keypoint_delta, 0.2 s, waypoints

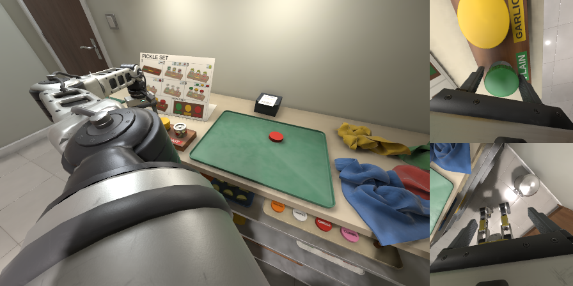R 366 122 -69, 0 100 0, 46 0 -89, 110. L -311 386 591, 0 100 -1, -78 -1 -63, 72. Base. Head 63 42. Camera 438, 0 66 75, 100 0 0

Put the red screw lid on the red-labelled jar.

R500501500 L501484500500500500500500500 B500500500 E499500
